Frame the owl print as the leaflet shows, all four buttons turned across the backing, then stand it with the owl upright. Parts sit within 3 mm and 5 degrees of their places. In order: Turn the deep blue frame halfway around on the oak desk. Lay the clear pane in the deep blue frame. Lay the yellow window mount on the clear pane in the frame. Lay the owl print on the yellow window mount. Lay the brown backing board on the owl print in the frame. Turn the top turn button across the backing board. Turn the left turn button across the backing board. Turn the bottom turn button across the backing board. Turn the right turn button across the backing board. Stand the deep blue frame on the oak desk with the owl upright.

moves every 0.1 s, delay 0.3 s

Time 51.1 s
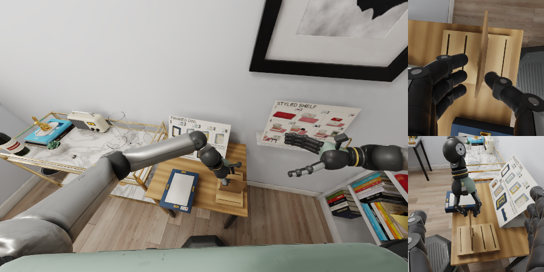C548 R578606319411535528528493596126t500425645i523574647m500574647r477574647e637586221 L529667326544590506487513402022t500520645i523481647m500481647r477481646e426602305

L503510497t500493498i500504499m500505498r500503499
L506515497t500498500i500503500m500504500r500502500e507504499
L507517498t500496500i500504500m500504500r500504500
L506515498t500497501i500504500m500503501
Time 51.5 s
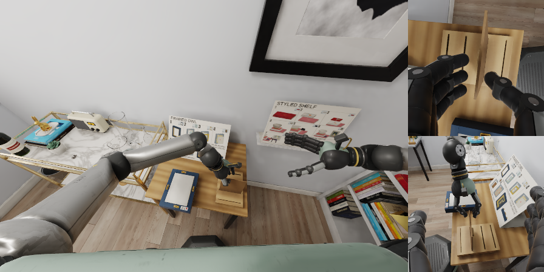C548 R578606319411535528528493596126t500425645i523574647m500574647r477574647e637586221 L530670326544590506487513402016t500518644i523484646m500484646r477482646e427603304

L505513497i500505500m500505500r500504500
L503507498t500496500i500505500m500505500r500504500
L500503499t500495500i500505500m500505500r500504500
L499500499t500495500i500505500m500505500r500504500
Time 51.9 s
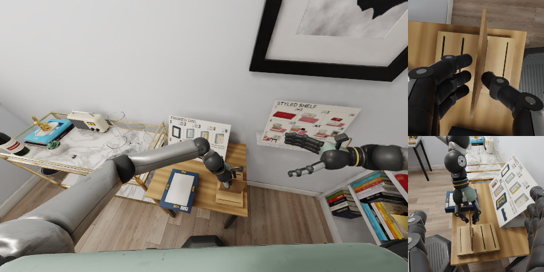C548 R578606319411535528528493596126t500425645i523574647m500574647r477574647e636586221 L533676325543590506487513402009t500515645i523488647m500488647r477486646e429605303

Lt500495500i500505500m500505500r500504500
Lt500501500i500501500m500505500r500504500
Lt500501500m500501500r500504501
Lm500500499r500504500
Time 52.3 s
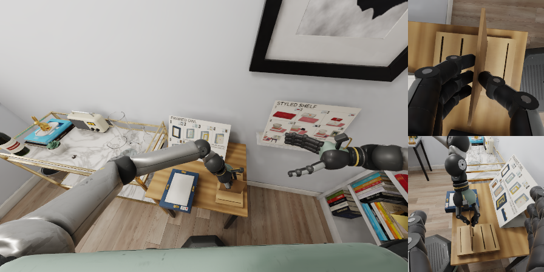C548 R578606319411535528528493596126t500425645i523574647m500574647r477574647e637586221 L533677325544590506487513402002t500511645i523492647m500492647r477490646e430605303

Lt500493497i500504498m500504498r500502499
Lt500483492i500509496m500510496r500506496
Lt500475486i500514494m500515494r500510494
Lt500474485i500515493m500515493r500512494
L499497499m500515493
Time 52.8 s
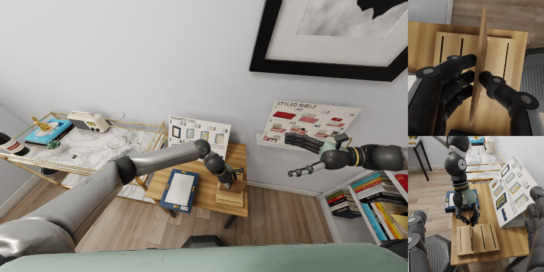C548 R578606319411535528528493596126t500425645i523574647m500574647r477574647e636586221 L533677325544590506487513402000t500511645i523493646m500494647r477493646e430605303

L499494499
L499488499
L498481499
L495475500
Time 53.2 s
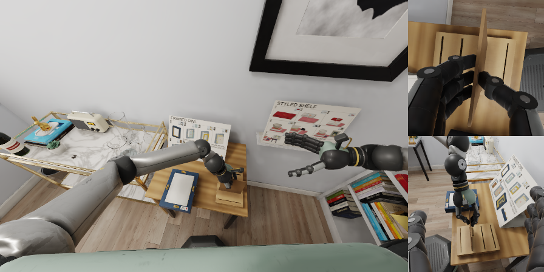C548 R578606319411535528528493596126t500425645i523574647m500574647r477574647e636586221 L533675325544590506487513402000t500510644i523494646m500494647r477494646e430605303

L491472500
L480476502
L469481505e474488502
L458488507499500500500e465489498
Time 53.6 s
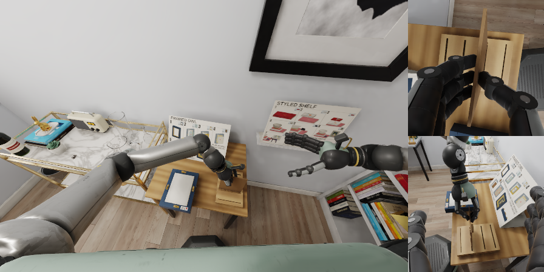C548 R578606319411535528528493596126t500425645i523574647m500574647r477574647e636586221 L530665326544590506487513402000t500510644i523494646m500494647r477494646e428602305

L451492508e460492493
L449496507501499500500e458494488
L449497507502498500500
L449498505505496499500
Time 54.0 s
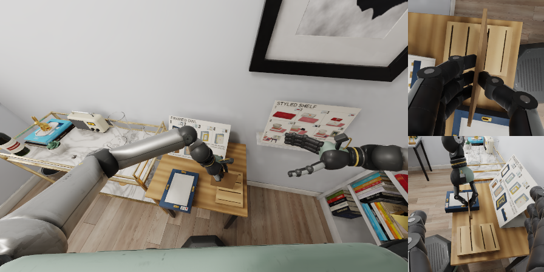C549 R578606319411535528528493596126t500425645i523574647m500574647r477574647e637586221 L512660329544590506488513402000t500510644i523494646m500494647r477494646e413598304

L449500503508493499500
L449502502510490499500
L450502502511489499500
L453503502509491499500e461492463
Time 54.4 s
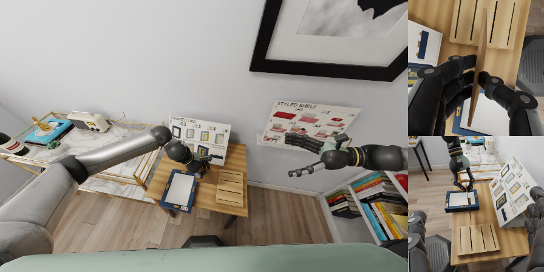C549 R578606319411535528528494596126t500425645i523574647m500574647r477574647e637586221 L492660332544589516494520402000t500510644i523494646m500494647r477494646e393596293

L456504502507493499500e466489465
L465506503505495500500e476491473
L471506504
L480505503
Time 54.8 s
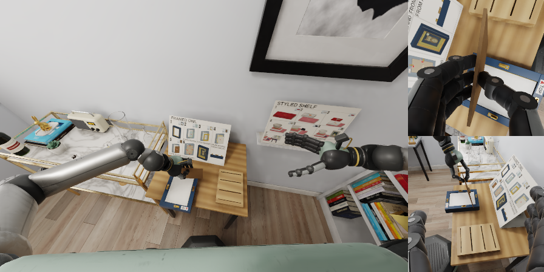C548 R578606319411535528528493596126t500425645i523574647m500574647r477574647e637586222 L472661334541585533508533406000t500510644i523494646m500494647r477494646e375593277

L487503501
L494501500501500499500
hold
L499499498500500500500
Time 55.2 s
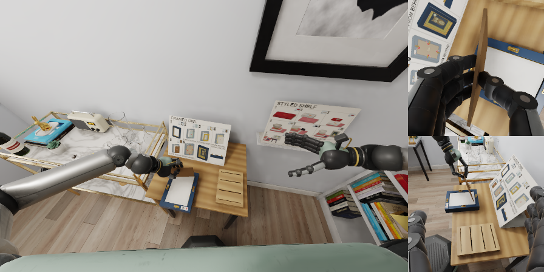C548 R578606319411535528528494596126t500425645i523574647m500574647r477574647e637586222 L463664335540584536510535407000t500510644i523494646m500494647r477494646e370591271

L500499498t500476486i500515493m500516492r500511495
hold
hold
hold
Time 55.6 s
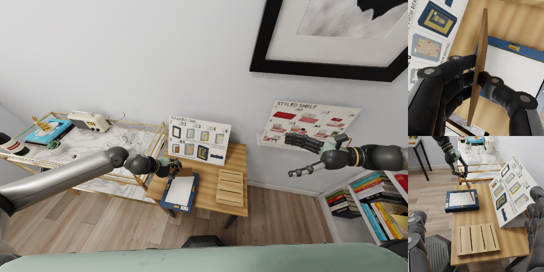C548 R578606319411535528528493596126t500425645i523574647m500574647r477574647e637586222 L462664335541584536510535407000t500510644i523494646m500494647r477494646e370590270

L499503500500499500500
L499507501500499499500
L499511501500499499500
L499512502
L499509504500503500500
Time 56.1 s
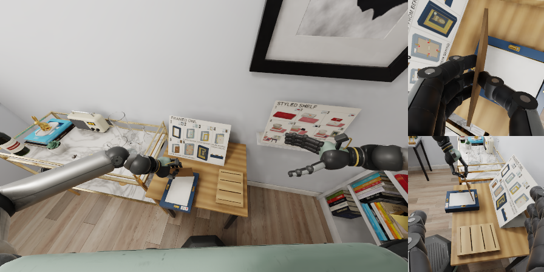C548 R578606319411535528528493596126t500425645i523574647m500574647r477574647e637586222 L462665335540584536511535407000t500510644i523494646m500494647r477494646e370591270

L498504508501508500500
L498501510501512499500
L497500511500513499500t500481491i500511495m500512495r500508497
L497500509500511500500t500493497i500504498m500504498r500503499
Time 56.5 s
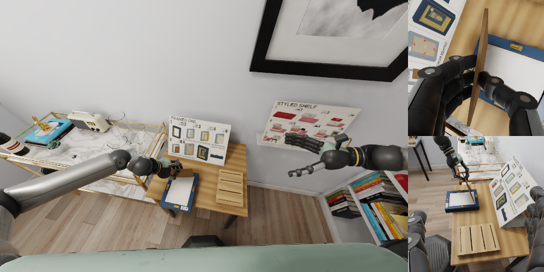C548 R578606319411535528528493596126t500425645i523574647m500574647r477574647e637586222 L462670337542584535508535407000t500510644i523494646m500494647r477494646e371593271

L498499506500508500500t500501500i500499500m500499500r500499500
L499499502500504500500
Lt500501500m500499500
Li500500499r500499500
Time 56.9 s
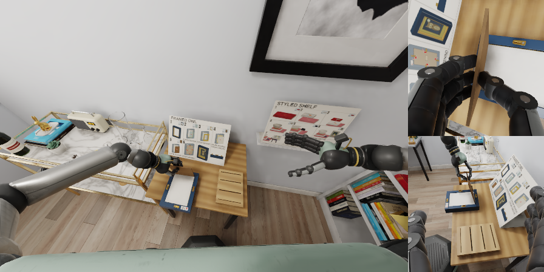C548 R578606319411535528528493596126t500425645i523574647m500574647r477574647e637586222 L462670342548584527492535407000t500511645i523494646m500494647r477493646e373592274

Lt500503500i500497500m500497500r500497500
Lt500506500i500492500m500493500r500494500
Lt500507500i500492500
Lt500504500i500495500
Lt500501500i500499500
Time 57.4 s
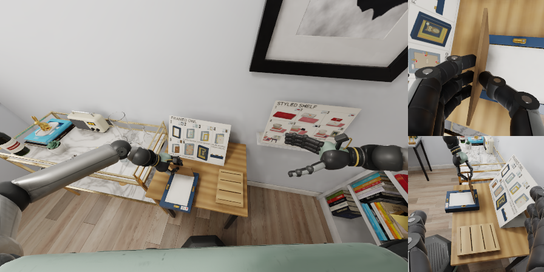C548 R578606319411535528528493596126t500425645i523574647m500574647r477574647e637586222 L461670342548584526490535407006t500514645i523490646m500490647r477490646e373592275

L499500495500500501500t500503500i500497500m500496499r500496500
L498502489499501502500t500502500i500499500m500498499r500498500
L496506480499501503500t500504500i500496500m500496499r500495500
L494510474498500504500m500497500r500497500
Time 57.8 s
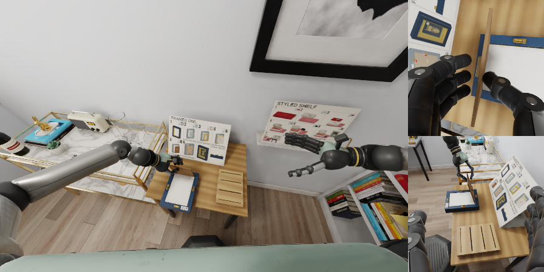C548 R578606319411535528528493596126t500425645i523574647m500574647r477574647e637586222 L461670342548584526490535407015t500518645i523485646m500485647r477486646e373592274

L495513471498500505500t500504500i500495500m500496500r500495500
L495515473498500505500i500497500
L495518475498500505500t500504500i500496500m500496500r500496500e499502496
L496520477498500505500
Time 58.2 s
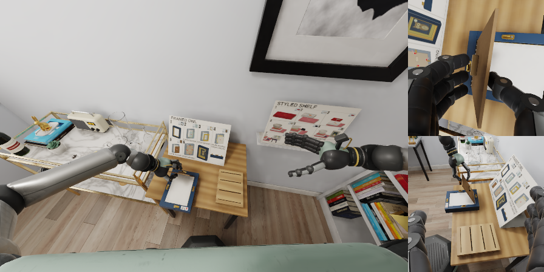C548 R578606319411535528528493596126t500425645i523574647m500574647r477574647e637586222 L460674333544587524487532406022t500522645i523482646m500482646r477482646e371592271

L496522480498500505500t500504500i500496500m500496500r500496500
L497523481498500505500
L498524483498500505500t500504500i500496500m500496500r500496500
L498523487498500505500i500498500m500498500r500498500
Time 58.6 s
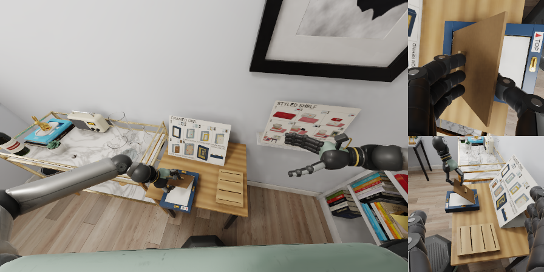C548 R578606319411535528528493596126t500425645i523574647m500574647r477574647e637586222 L458682323537591521485528405030t500525645i523478646m500478646r477478646e371594269

L498522489498500505500t500504500i500496500m500496500r500496500
L499521492498500505500t500507499i500494500m500493500r500494500
L499519494499500505500t500511499i500491500m500491500r500491500
L499517495498500505500t500510499r500491500
